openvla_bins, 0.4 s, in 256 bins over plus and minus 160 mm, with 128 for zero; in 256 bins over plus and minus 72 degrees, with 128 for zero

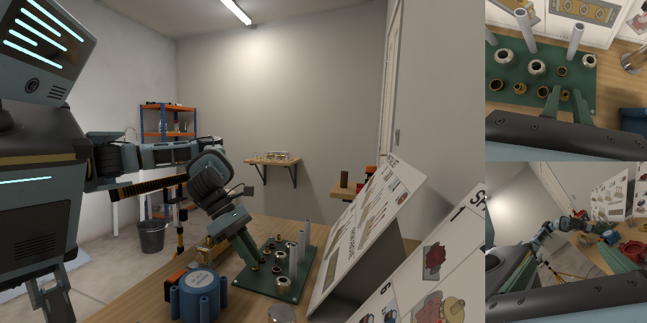R -421 16 245, 65 -2 76, 68 47 -57, 110. L 26 224 555, 57 80 -20, -47 11 -88, 22. Camera 324, 0 -99 -13

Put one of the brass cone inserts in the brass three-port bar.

128 128 128 128 128 128 255 129 130 128 127 128 128 52
